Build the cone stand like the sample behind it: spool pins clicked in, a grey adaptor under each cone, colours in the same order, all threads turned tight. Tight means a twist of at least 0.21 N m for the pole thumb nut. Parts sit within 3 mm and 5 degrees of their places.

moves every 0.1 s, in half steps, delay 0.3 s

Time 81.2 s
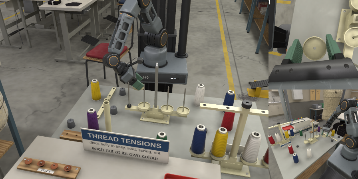C531 R508658529571570503505500400058e509565579

R465422429500524500500
R464444431500524500500
R470480444500520500500
R478510462500514500500
R489526480
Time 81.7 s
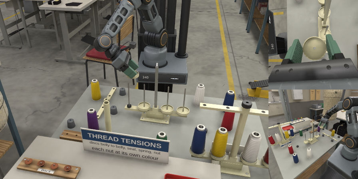C531 R500635511570570488484500401058e510564580

R496528491
R501518498
hold
hold
hold
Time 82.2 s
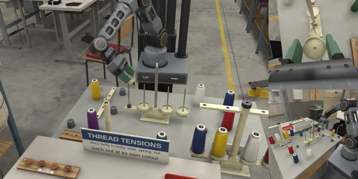C531 R497640506569570484478500403058e507567576

R498506499
R500514500
R500520500
R500524500
R500538500
R499556502
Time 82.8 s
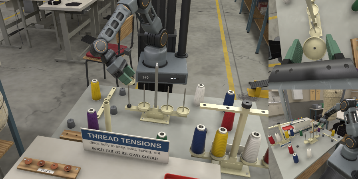C531 R497642506569570484478500403058e506568576

R497570501
R497578501
R500580500
R500576500
R500564500
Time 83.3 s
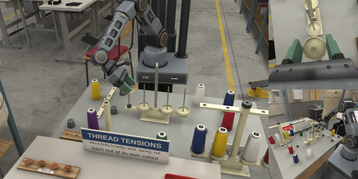C531 R497656506569570484478500403058e503571572

R500550500
R500530500
R500516500499500502506
hold
R500502500
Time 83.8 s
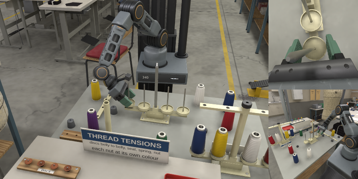C531 R497673506569570484478500403058e499579565

hold
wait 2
R489488503
R478476506
R466464508
R460460509501500498490
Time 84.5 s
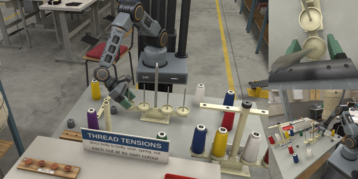C531 R497674506569571484478500403064e498580565

R451476513
R444502517500500500500
R442534517
R446552518
R465550510
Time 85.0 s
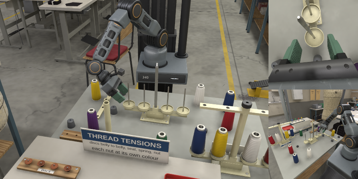C531 R486667509569570484477500403064e494580568

R485536505
R497518501
hold
R500500500
hold
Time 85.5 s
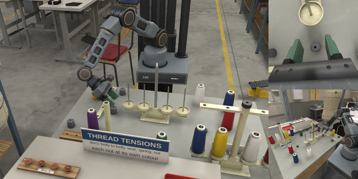C531 R477677512569570484478500403054e487588567

R500502500
R502510501
R502520501
R500534500
R500542500
R500536500
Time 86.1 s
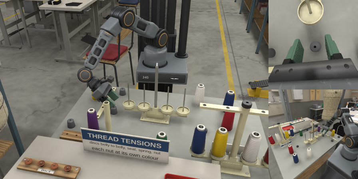C531 R477679512569570484478500403054e487589566

R500522500
R500510500
hold
R500500500
R500500500500500500477
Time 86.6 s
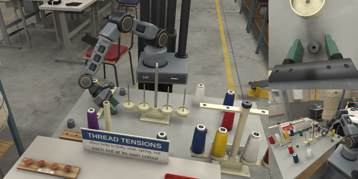C531 R477687512569570484478500403054e485593564

hold
hold
hold
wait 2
R500500500500500500496
hold
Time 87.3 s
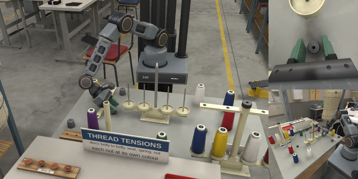C531 R477688512569570484478500403036e485593564

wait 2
R500482500
R501458498
R505424499
R511398497
R520382493
R527378493
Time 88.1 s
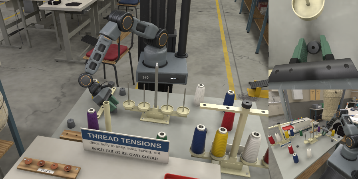C531 R477681512569571484477500403033e487588566

R533376491
R534378489
R532392488
R528414491
R523450492
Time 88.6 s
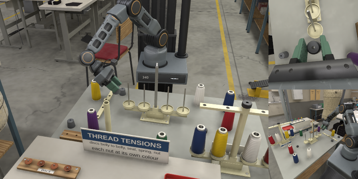C531 R483649510569571484477500403033e499572575

R517484494
R509512496
R504524498
R500520500
R500508500
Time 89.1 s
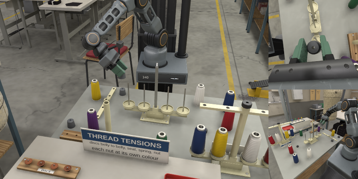C531 R490634508569570484478500403033e504568578

hold
hold
R511500497
R522502494
R529504494
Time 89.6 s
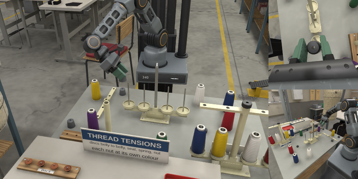C531 R490638508569570484478500403033e504568577

R529508494
R519514495
R508524498
R502536501
R499548502
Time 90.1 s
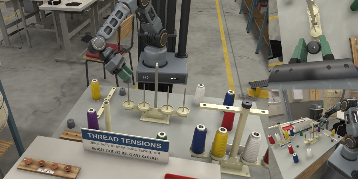C531 R496639506569570484478500403033e506567577

R500564500
R500578500
R500582500
R499580502
R500568500
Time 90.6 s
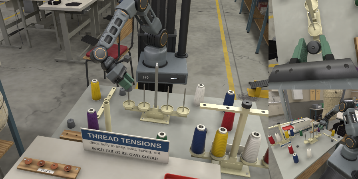C531 R497654506569570484478500403033e503572572

R500552500
R500534500
R500518500500500500511
R500506500
hold
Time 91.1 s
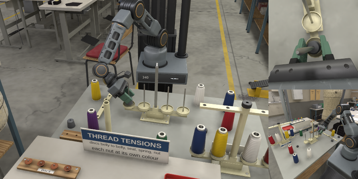C531 R497671507569570484478500403033e499579566

hold
hold
hold
R500500500
hold
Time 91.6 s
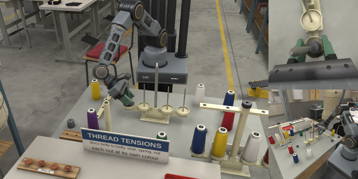C531 R497672507569570484478500403044e499579566

hold
R486488504
R473472507
R459456507500502500500
R450448503500508500510
R427454491500520500500
R405470476500536500500
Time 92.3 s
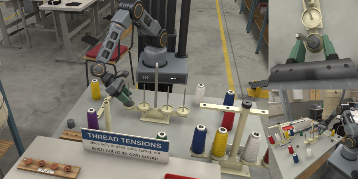C531 R492666508569570484477500403044e497578568

R386490462500550500500
R374506454500560500500
R370516449500566500500
R369524448500566500500
R370534449501566503500
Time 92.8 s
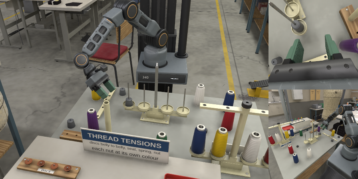C531 R465660500559570460444500417054e489582571

R376542450501564503500
R395552458499554502500
R419558468497542501500
R454554480499526502500
R482540492500512500500
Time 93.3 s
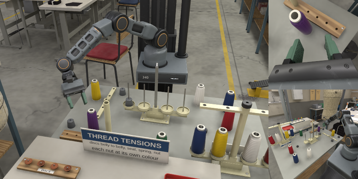C531 R433669488529571436408500460054e478598569

R497522498
hold
R500502500
hold
R500504500
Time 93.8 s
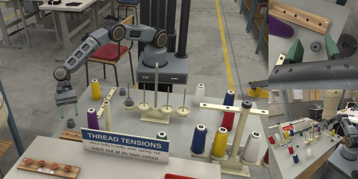C531 R426678485521571432404501471054e475605567

R500510500
R500520500
R500534500
R500542500
R501536498
R501522498
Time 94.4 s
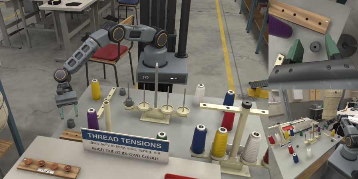C531 R426681485521571432404501471054e474608566

R500510500
hold
hold
R502500501500500500477
hold
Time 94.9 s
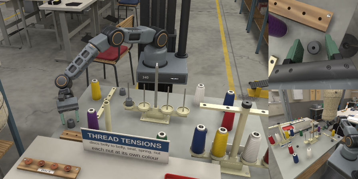C531 R426688485521571432404500471054e474611566

R500500500
hold
hold
hold
hold
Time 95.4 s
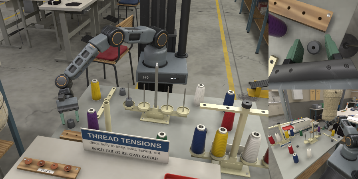C531 R426688485521571432404500471044e474611566

hold
hold
R500500500500500500496
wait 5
R500482500
R504460500
R527430506
R551414511502498501500
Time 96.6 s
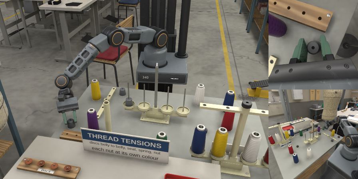C531 R426687485521571432404501471033e474610566

R575408518502496501500
R592414520502496501500
R603418522500494500500
R606422524501494498500
R608428525501494498500
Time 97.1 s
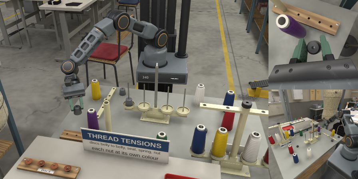C531 R441665489521571433405500470033e485586571

R610432526500494500500
R613434528500494500500
R613436528501494498500
R616442527501494498500
R619448529501494498500
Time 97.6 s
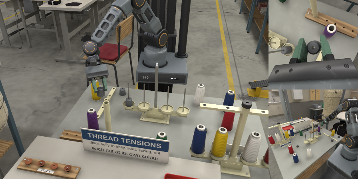C531 R467648495524571434406499466033e501568579

R620456532498494499500
R616466532498494499500
R595488527501494498500
R570510519501494498500
R541526509
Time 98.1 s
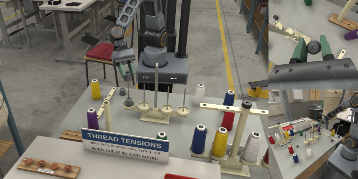C531 R501633504527571435408499461033e525555599

R517530503
R504520500
hold
hold
hold
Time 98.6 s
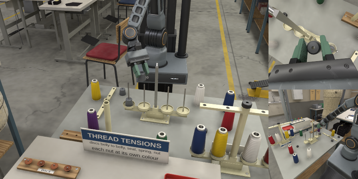C531 R511638506529571436409500459033e527554601

R503500490
R509500480
R511504472
R511508472
R507516483
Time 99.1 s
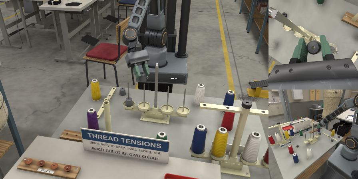C531 R512638504529571436409500459033e527554600

R503522495
R499534502
R500546500
R500564500
R500576500
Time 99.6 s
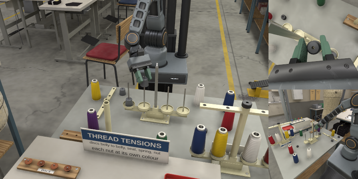C531 R513643501529571436409500459033e525556595

R497582501
R499582502
R500568500
R500554500
R500534500
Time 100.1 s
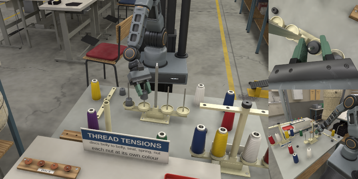C531 R513661501530571436409500459033e520560584

R500518500500500500511
R500506500
hold
hold
hold
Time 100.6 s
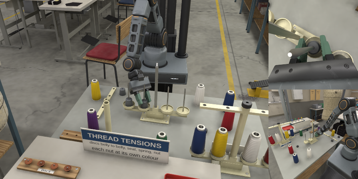C531 R513672501529571436409500459033e516565575

hold
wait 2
R495488513
R490474526
R485458538500498500500
R484450548500494500510
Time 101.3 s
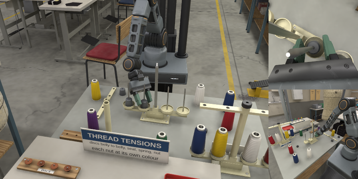C531 R513671502529571436409500458044e517564576

R483454573500478500500
R483466598500460500500
R469482614500444500500
R453496618500434500500
R431506613502428501500
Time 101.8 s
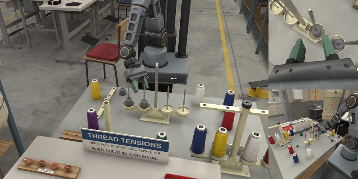C531 R508659518539571441417500445050e518557592

R412510602502426501500
R399514592503426499500
R394518585503426499500
R389522577502426501500
R385524572502426501500
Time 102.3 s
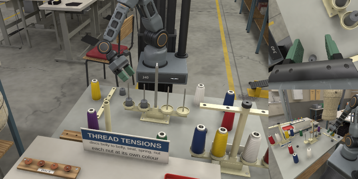C531 R489660547566571475466499406054e503562592

R383530564500426500500
R384538558500428500500
R398548545500440500500
R421554533501452498500
R452550519500470500500
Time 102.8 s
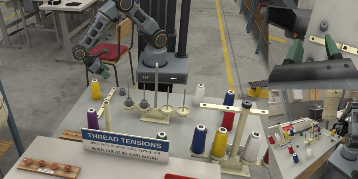C531 R459667565567571521531499405054e483577586

R480540507500486500500
R495522501
R498508499
hold
hold
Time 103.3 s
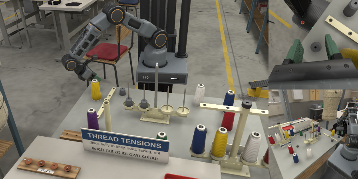C531 R447678570561570537553499415054e475588583

R500510500
R500522500
R500534500
R500542500
R500536500
R500524500
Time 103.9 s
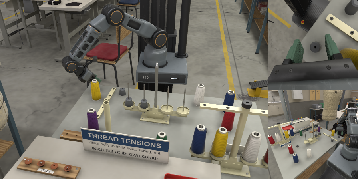C531 R447681570561570537553499415054e473591582

R500510500
R500504500
hold
R500500500499500502477
hold
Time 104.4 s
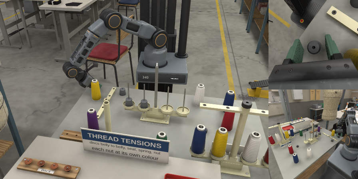C531 R447688570561570537553499415054e472594581

hold
hold
hold
hold
hold
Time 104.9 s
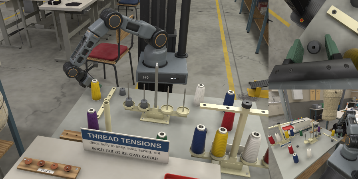C531 R447688570560571537553499415045e472594581

R500500500500500500496
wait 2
R501482498
R504460500500496500500
R515432506499482502500
R529410510497464505500
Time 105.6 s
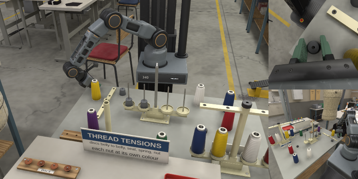C531 R447686570560571537553499415033e472593581

R548400504494442506500
R565402498494424506500
R577414482495412504500
R585424468496406502500
R587438453497406501500
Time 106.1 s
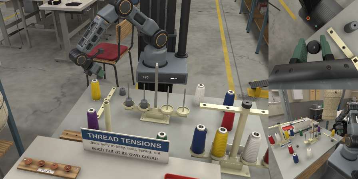C531 R457664571538575554582500443033e491572583

R587446444498408499500
R590452436501410498500
R591458430503410499500
R589462424503412499500
R589466422503412499500
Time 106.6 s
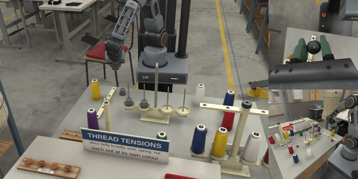C531 R480647558483577562597500526033e520558588

R589468417502412501500
R591470414501412503500
R593472410501414503500
R592476407501414503500
R592478403501414503500
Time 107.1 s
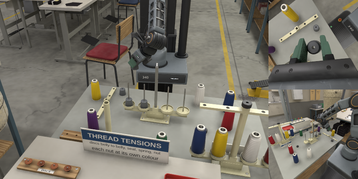C531 R505638537441575531546500589033e533555594

R592482403499416502500
R592488403498418503500
R588494407498422503500
R573508420498434503500
R555520439497450501500
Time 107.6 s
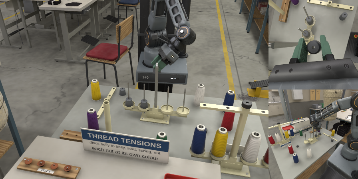C531 R530632513434573480470500596033e539556594

R532528465498470499500
R513528485
R501520494500498500500
R499508497
hold
